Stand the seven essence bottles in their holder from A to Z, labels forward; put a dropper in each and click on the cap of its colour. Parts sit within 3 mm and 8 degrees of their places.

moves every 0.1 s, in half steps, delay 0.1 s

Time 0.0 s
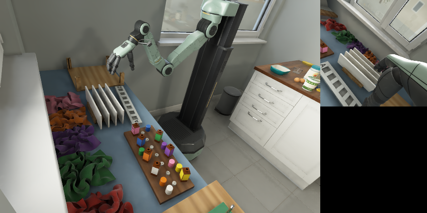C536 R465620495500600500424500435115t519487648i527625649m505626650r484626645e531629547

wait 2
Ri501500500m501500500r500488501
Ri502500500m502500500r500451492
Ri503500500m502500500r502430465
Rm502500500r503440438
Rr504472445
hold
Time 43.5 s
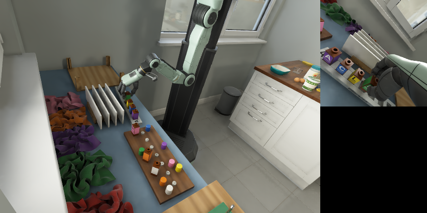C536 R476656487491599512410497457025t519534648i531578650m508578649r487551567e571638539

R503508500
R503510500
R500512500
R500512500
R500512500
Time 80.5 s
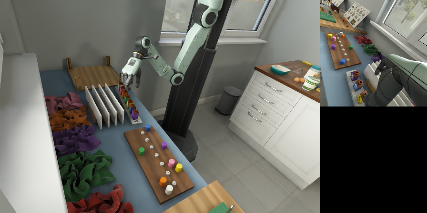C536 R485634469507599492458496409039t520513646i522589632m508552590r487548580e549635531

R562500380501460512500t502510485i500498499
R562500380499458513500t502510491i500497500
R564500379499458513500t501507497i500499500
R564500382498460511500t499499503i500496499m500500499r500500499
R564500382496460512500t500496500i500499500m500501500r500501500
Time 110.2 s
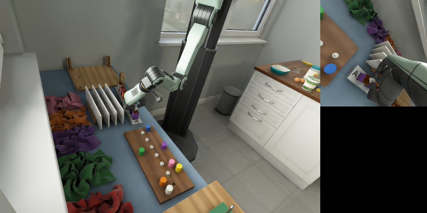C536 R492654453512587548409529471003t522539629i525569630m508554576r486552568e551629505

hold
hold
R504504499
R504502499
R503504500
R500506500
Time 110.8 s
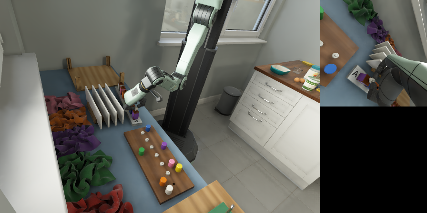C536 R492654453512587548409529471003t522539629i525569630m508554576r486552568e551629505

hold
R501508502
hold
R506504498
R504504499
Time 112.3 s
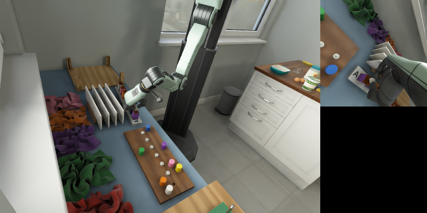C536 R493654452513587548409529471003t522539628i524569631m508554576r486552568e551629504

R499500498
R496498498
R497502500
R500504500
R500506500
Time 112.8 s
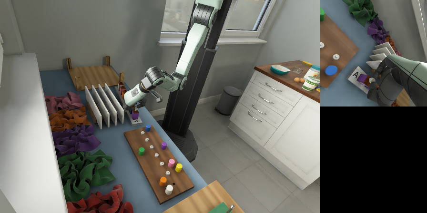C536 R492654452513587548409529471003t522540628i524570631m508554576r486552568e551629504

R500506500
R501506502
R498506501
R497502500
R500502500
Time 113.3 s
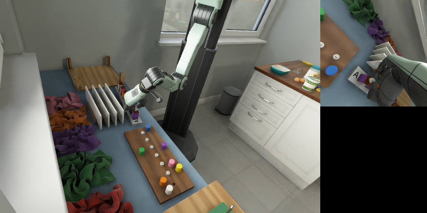C536 R492654452513587548409529471004t522539628i524569631m508554576r486552568e551629504

R501504502
R501506502
hold
R500508500
R498506501
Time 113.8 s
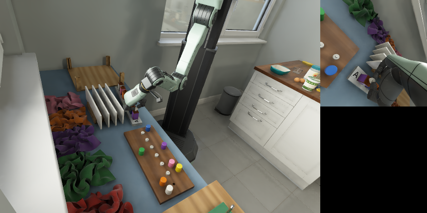C536 R492654452513587548409529471003t522539628i524569631m508554576r486552568e551629504

R497504502
R498504501
hold
R500506500
hold
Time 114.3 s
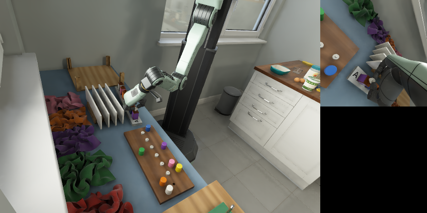C536 R492654452513587548409529471004t522539628i524569631m508554576r486552568e551629504

R500508500
R496506501
R497504502
R500504503
hold
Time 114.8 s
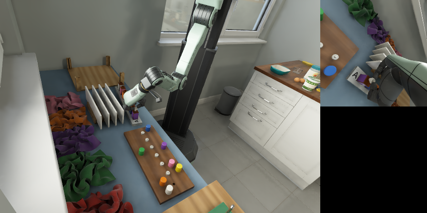C536 R491654452513587548409529470004t521539628i524569631m508554576r486552568e551629504

hold
Rt502506499i501496498
hold
hold
R500488500
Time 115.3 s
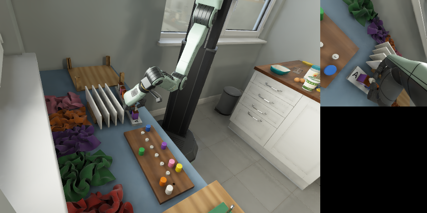C536 R492654452513587548409529471004t522539628i525569630m508554576r486552568e551629504

R500480500t502505498i500497499m500500501r500500501
R500484500
hold
hold
hold
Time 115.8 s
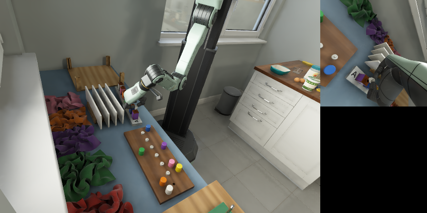C536 R492651452513587548409529471003t523540628i524569631m508554577r486552569e550628503

Ri501496498m500500499r500500499
hold
hold
R497500500
R497502500
hold
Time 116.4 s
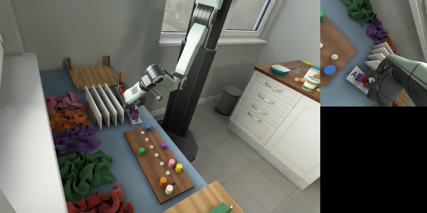C536 R492651452513587548409529471003t523540628i525569631m508554576r486552568e550628503

hold
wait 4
R498502501
R497504500500500497500
R500502500
R500500500500500500500
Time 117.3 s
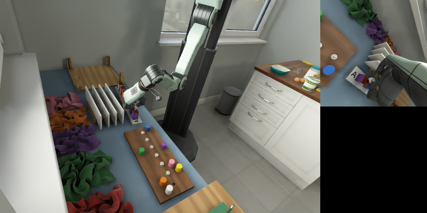C536 R491652452513587548409530471003t523540628i525569631m508554576r486552568e550628503

hold
hold
R500498500500490500500
R500498500500480500500
R501498502502474499500
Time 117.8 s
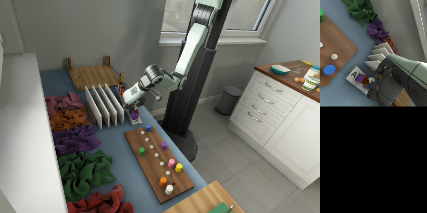C536 R491651452512587549410530468003t523540628i525569631m508554576r486552568e550628503

R500498503502468496500
R500498503504466495500
R500500503504464495500
R500502500505464494500
R500502500509466491500
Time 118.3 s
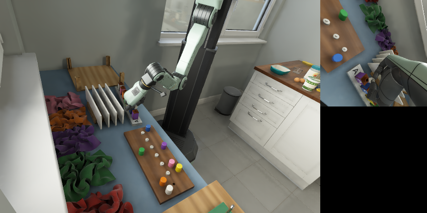C536 R490651453499585553425534443003t523540628i525569631m508554576r486552568e551630507

R500504500511470492500
R500504500510474493500
R500504500510488493500
R500502500508500494500
R500502500505502497500
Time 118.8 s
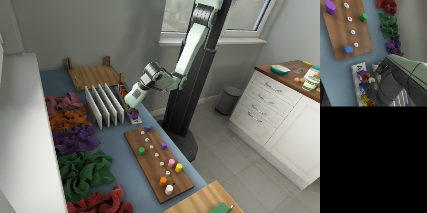C536 R490652453491580559444545431003t523540628i525569631m508554576r486552568e550629506

Rt500504499i501495498
hold
hold
R500500500
R500504500
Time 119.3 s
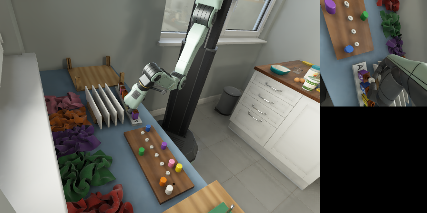C536 R490652453493579561444547432003t523539629i525569631m508554576r486552568e549629505

R498508501
R498508501
R500508500
R500510500
R500510500
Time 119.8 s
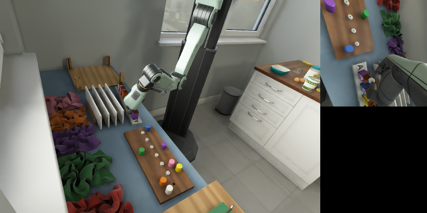C536 R490654453493579561444547432003t523539629i525569631m508554576r486552568e550629506

R500508500
R500508500
R500508500
R501508502
R500500500
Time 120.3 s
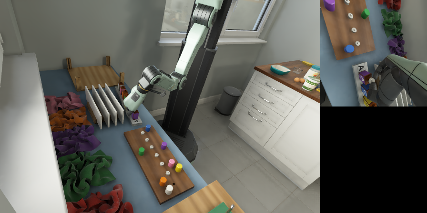C536 R490656453493579561444547432003t523539629i525568631m508554576r486552568e550629506

hold
hold
hold
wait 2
R501502502
Rt500502499i500498499
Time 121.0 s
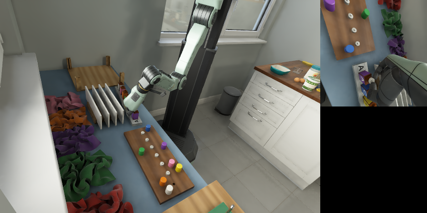C536 R490656453493579561444547432003t523539629i525568631m508554576r486552568e550629506

Rt500499500i500501500
hold
R501500502t500499500i500501500
R500498500t500499500i500502501
R500494500t500498500i500503501
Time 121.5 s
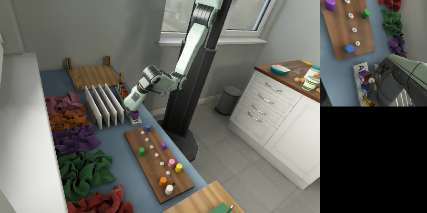C536 R490656453493579561444547432005t523538629i525569630m508554576r486552568e550629506

R500486500t500495500i499508500m500499502r500499502
R502470499500498503500t500492500i498511499m500499507r500498506
R506458491495492503500t500492501i498510499m500498509r500499506
R527464459491476501500t500497500m500499509r501499507
R549478424489458498500m500500506r501499506
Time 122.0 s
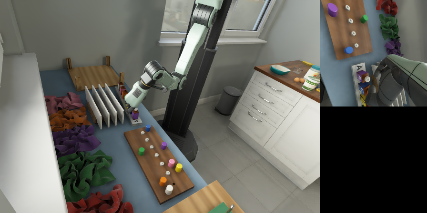C536 R491649451489581558447544428019t522529629i523581630m508552584r486550574e550629505

R562490400486444498500m500501504
R566494392480438497500r500499503
R567496394478436493500
R567498394477436492500t500501500m500500501
R566500392479436491500
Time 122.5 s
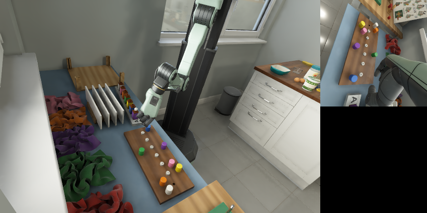C536 R507646422466588532495532405019t522530629i523583630m508553589r487548580e554628500

R563500392479438488500
R562502390480438485500
R560506394481438484500
R555512400485442482500
R549516407487446482500
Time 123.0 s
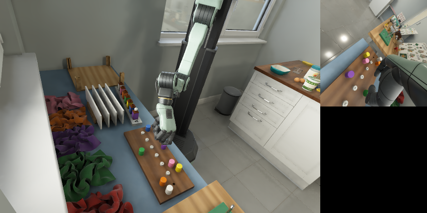C536 R524647391468595496552514416018t523531629i523583630m508553590r487548580e552623491

R543520418488454484500
R535526431490462485500
R530530442492468489500
R524534451495472489500
R520542459496476491500
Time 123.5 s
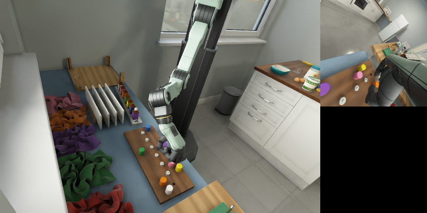C536 R535654371485597480581501441018t523531629i523583630m508553590r487548580e547611476

R516548467497482492500
R511550480497490495500
R504546492498494497500
R500530500499498498500
R498508501
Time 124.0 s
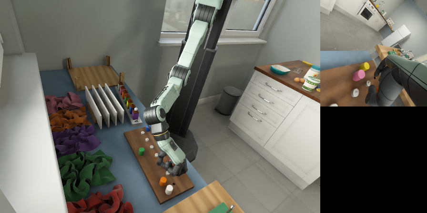C536 R539666364492597477588496452018t523531629i523583630m508553590r487548580e544602467

hold
hold
R500510500t500501500i500499500
R499520498t500504500i501495501
R499522498
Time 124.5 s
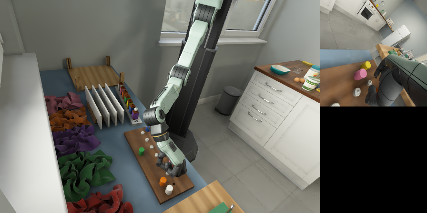C536 R538668364492597477587496451017t523531629i523582630m508553590r487548580e544602467

R500522500t500504500i501495500
R500520500i500494500
R500514500i500494500
Rt499502500i500495500
Rt500502500i501495500
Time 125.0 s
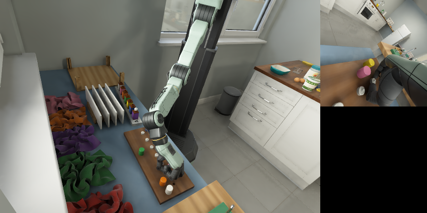C536 R538672364492597477587495451008t523536629i524573631m508553590r487548580e544600466

R498506501500500500500t500503500i501495500
Rt500499500i500499500
R500506503t500501499i500499499m500500499r500500499
R500500503t500503498i500497498m500499496r500500496
R500488503
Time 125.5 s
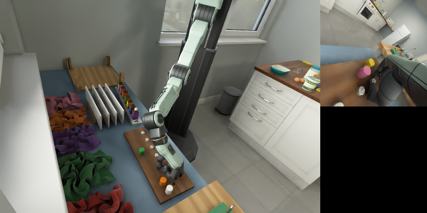C536 R538672364492597477587495451005t522537628i524571630m508553589r487548579e544600466

R500468500t501504499i501496499m500500496r500500496
R500452503t500502500i500498500m500500496r500500497
R497442510500506500500m500500496r500500497
R492438516500512500500m500500497r500501498
R487440524500516500500t500502499i500498499m500501498r500501498
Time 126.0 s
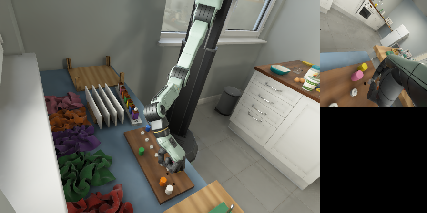C536 R538661365491597477586495449003t522539628i524569630m508552582r487548573e545604469

R481448535500520500500t501503499m500501498r500501498
R477456543502526499500i501497499m500501497r500501498
R474460550502532499500t501504499r500501498
R470468558500536500500m500501497r500501498
R466474566500540500500t500505498i500495498r500501498
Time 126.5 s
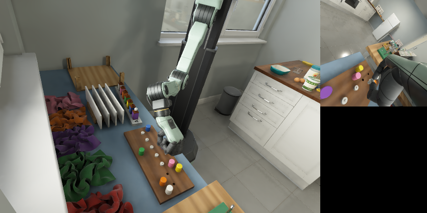C536 R532648377486597479571495430003t523539628i525569631m508553579r487550570e547615481

R461478574500546500500m500500498r500501498
R456482583501554502500
R450488592501560502500
R447492598501562502500
R445496600501564502500
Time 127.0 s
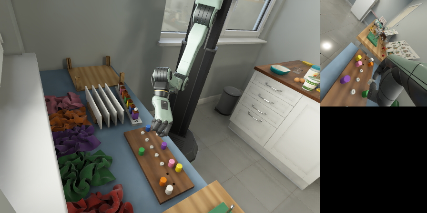C536 R520642400478597487529494405003t522539629i524569631m508554576r487551568e552627500

R445500600501564502500
R444502601501564502500
R445502600501564502500
R445502600502566503500
R443504599504566502500
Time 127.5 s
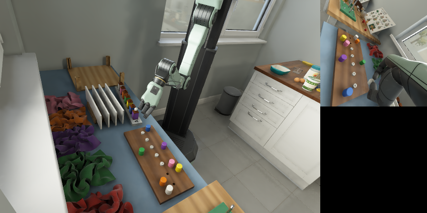C536 R505642428474597501470493405003t522539629i524569631m508554576r487551568e560635518

R443508599504564502500
R443512599502564503500
R444516598502564503500
R448522590504558502500
R457530574504548502500
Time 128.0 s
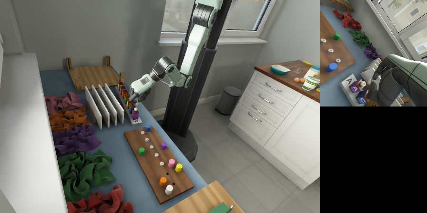C536 R490645456479596516422493438003t522539629i524569631m508554576r487551568e564637528

R470536548504532502500
R485534523503516500500
R494524509
R500512503501502502500
R500506500
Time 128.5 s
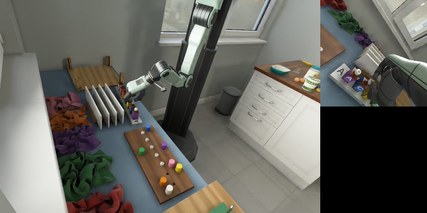C536 R485652465483596521411494456003t522539629i524569631m508554576r487551568e566637532

hold
hold
R500498500
R500496500
R499496498493500497500
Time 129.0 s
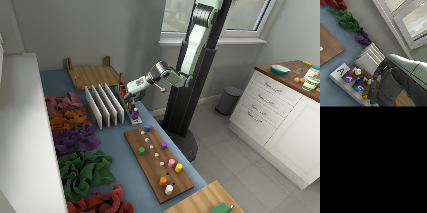C536 R485652465482596522411493456003t522539628i524569631m508554576r487551568e566637532

R499496498487500495500
R500498500
hold
hold
hold
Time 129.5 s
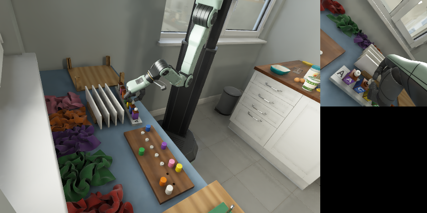C536 R485652465485598516410493456003t522539628i524569631m508554576r487551568e566637533

R502502499
R502504499
R500506500
R500508500
R500510500
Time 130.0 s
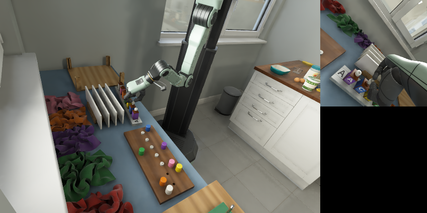C536 R486653464485598516410493456003t522539628i524569631m508554576r487551568e567637533

R500510500
R500510500t501504499
R500510500
R500506500
R500504500
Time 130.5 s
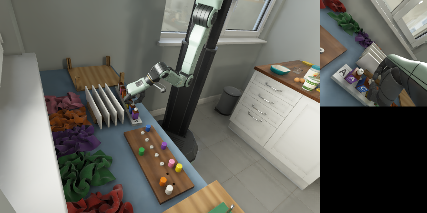C536 R486656464485598516410493456003t522539629i524568631m508554576r487551568e568637534

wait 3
R500504500t501503499i501496498
Rt500501500i500499500
Rt500499500i500501500
hold
R500502500t500498500i500502500
R500498500
